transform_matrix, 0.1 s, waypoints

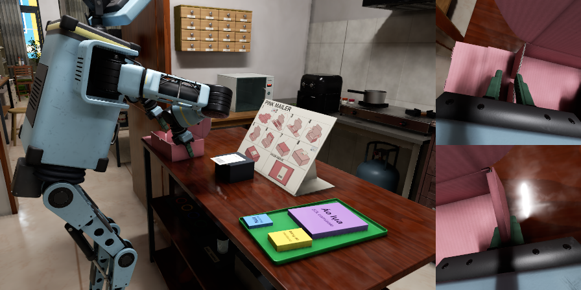R 412 -88 24, 39 -1 -92, -5 -100 -1, 9. L 416 173 90, 50 -5 -87, -6 -100 3, 26. Base. Camera -235 -1184 481, 56 77 -31, 81 -58 2
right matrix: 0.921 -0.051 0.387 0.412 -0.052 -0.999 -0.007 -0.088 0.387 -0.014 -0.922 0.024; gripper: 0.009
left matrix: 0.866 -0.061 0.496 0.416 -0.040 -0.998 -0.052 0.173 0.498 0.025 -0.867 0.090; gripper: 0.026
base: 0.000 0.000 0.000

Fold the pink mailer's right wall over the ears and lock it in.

right matrix: 0.920 -0.051 0.389 0.423 -0.054 -0.999 -0.003 -0.121 0.389 -0.018 -0.921 0.025; gripper: 0.000
left matrix: 0.898 -0.107 0.427 0.432 -0.038 -0.985 -0.167 0.200 0.438 0.133 -0.889 0.106; gripper: 0.012
